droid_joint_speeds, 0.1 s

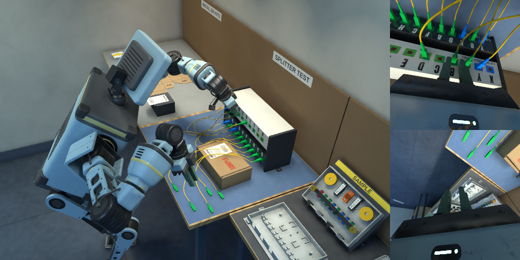R joints 155 75 -85 122 -86 107 -112, 440 -390 245, 37 -14 -92, 38 92 1, 19. L joints 145 20 -101 79 -100 84 -101, 674 132 175, 47 18 -86, -35 94 0, 19. Torso joints 301. Base. Camera 391 -1278 1149, 5 79 -61, 100 -6 0

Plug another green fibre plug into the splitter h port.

[-0.20, -0.31, -0.13, 0.55, -0.18, 0.07, 1.45, 0.82, 0.27, 0.38, 0.12, 0.45, 0.15, 0.25, 0.00, 0.83, 0.000, 0.000, 0.000, 0.00]
